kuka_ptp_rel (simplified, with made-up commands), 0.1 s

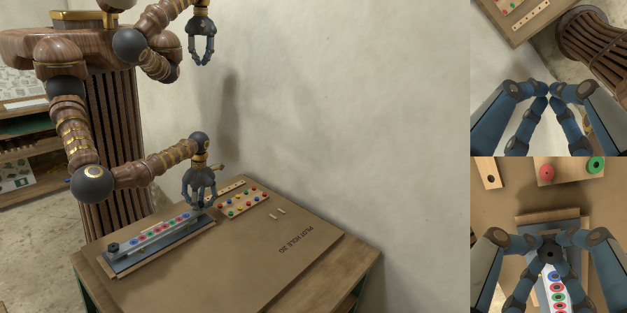R joints 30 72 -101 120 68 -91 157, 492 -6 105, 0 -1 -100, 43 -90 0, 31, tips 0 -26 177, 29 -2 179, -2 25 178, -22 2 178. L joints -61 107 31 135 -148 -112 -6, 289 252 622, 0 0 -100, 0 -100 0, 10, tips 0 14 179, 14 0 178, 0 -15 179, -14 0 178. Torso joints 415. Base. Camera 1169 -782 867, -49 74 -46, 82 57 4

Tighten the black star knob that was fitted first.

R: PTP_REL {A1 0.31, A2 -0.02, A3 -0.01, A4 0.17, A5 -0.08, A6 0.38, A7 -0.87}
R: GRIP(31.3)
R: SET_index({index_x 1.2, index_y 0.1, index_z -0.8})
R: SET_middle({middle_x -0.2, middle_y 1.4, middle_z -0.8})
R: SET_ring({ring_x -1.4, ring_y 0.1, ring_z -0.7})
L: GRIP(9.8)
